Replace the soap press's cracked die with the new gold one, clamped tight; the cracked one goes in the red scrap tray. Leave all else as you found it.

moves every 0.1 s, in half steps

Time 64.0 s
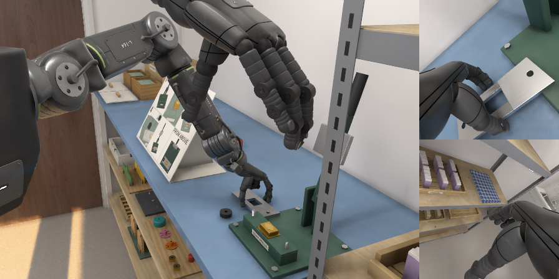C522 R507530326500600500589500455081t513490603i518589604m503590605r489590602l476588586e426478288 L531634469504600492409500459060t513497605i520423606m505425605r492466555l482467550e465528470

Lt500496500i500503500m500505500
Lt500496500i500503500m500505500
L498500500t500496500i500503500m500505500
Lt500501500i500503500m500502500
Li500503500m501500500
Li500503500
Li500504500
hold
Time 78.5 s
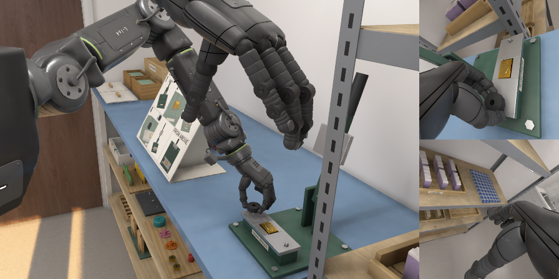C522 R507530326500600500589500455081t513490603i518589604m503590605r489590602l476588586e426478288 L527621441500600500410500544027t514485605i520446606m504446605r491464547l482465542e464519468

L482496504t500501500i500498500m500498500
L468494507t500502500i500498500m500498500
L454492497t500506500i500490500m500490500r500501503l500501503
L446494481t499506500i499488499m501488499l500501502
L441496475t499502500i499491498m502492498r500502506l501502505
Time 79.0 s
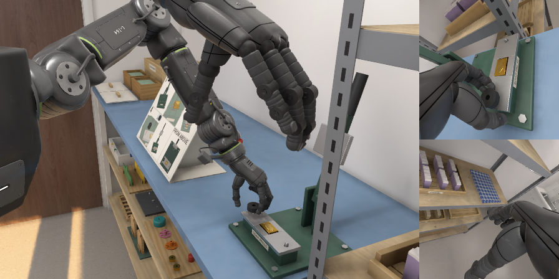C522 R507530326500600500589500455081t513490603i518589604m503590605r489590602l476588586e426478288 L523620441500600500410500544046t514490605i520434606m504429606r491465549l481466544e460517470

L446496481i499495499m502500498r500500503l500501502
L454498501i500501500m502506498r500499503l501502503
L466498521i500503501m500508499r500500502l501501502
L481500540t500499500m499507499r500500502
L497500552m499506500l500500501
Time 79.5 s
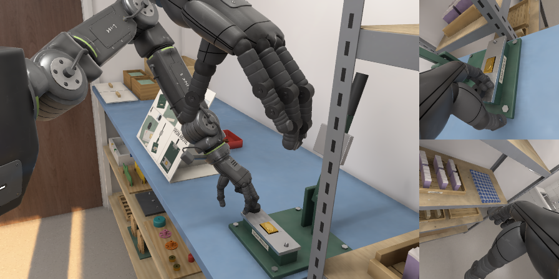C522 R506530326500600500589500455081t513490603i518589604m503590605r489590602l476588586e426478288 L515620441500600500410500544047t513490605i519431605m508429604r492465554l482468548e454517472

L513500560m498506500r500500501l500500501
L529502559m497502501r500501501
L539504543
L545502525i500498500m499497501l500499501
L538500499m500497501
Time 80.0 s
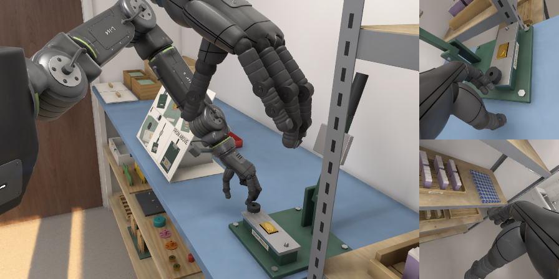C522 R507530327500600500589500455081t513490603i518589604m503590605r489590602l476588586e426478288 L519620451500600500410500544041t513489605i519436605m505435604r492466555l482468550e453519473

L530498475i501495500
L513496456i501493500
L499498442i502492500
L481498434i503492500
L465498431i506495500
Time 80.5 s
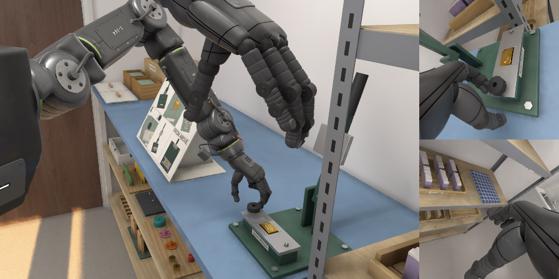C522 R507530327500600500589500455081t513490603i518589604m503590605r489590602l476588586e426478288 L523621445500600500410500543048t513489605i517424605m505432605r492466555l482467550e459518471

L453496447i505505500
L449496469i502506500m502507499
L454498499i499505500m502511499
L466500523m500511499
L483502540m500508499
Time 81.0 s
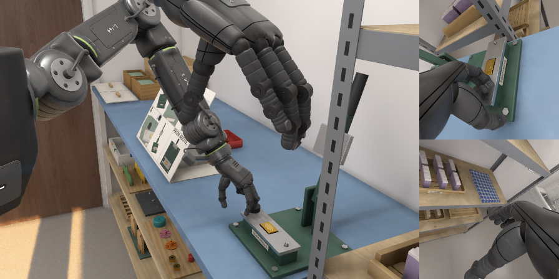C522 R506529326500600500589500455081t513490603i518589604m503590605r489590602l476588586e426478288 L515620440500600500410500544044t513489605i521431605m506433605r492466555l482467550e455517471

L499502550m499504499
L515500556m499501500
L527500555m499497501
L537502541m499495502
L543500525m499495502
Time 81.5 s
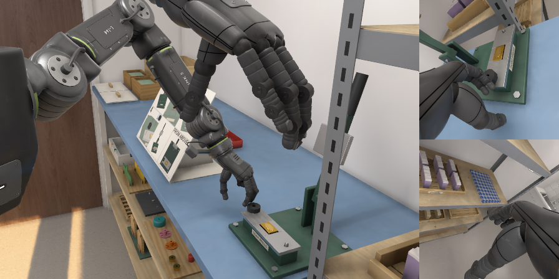C522 R506530326500600500589500455081t513490603i518589604m503590605r489590602l476588586e426478288 L517620450500600500410500544040t513489605i520436605m506436605r492466555l482467550e452519473

L538500499i499495501m499497501
L530500477i500493501m500498500
L515500456
L499498442i502493501
L481498434i502493500
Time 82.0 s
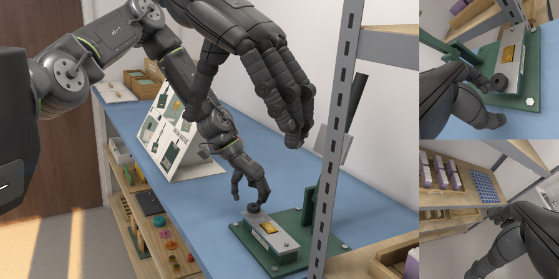C522 R507530327500600500589500455081t513490603i518589604m503590605r489590602l476588586e426478288 L524621448500600500410500543045t513489605i516430606m505432606r492466555l482467550e458519471

L465498433
L453498451i502506500
L447498469i502506500m502507499
L454498497i501504500m501511499
L464500521i500503500m500512498
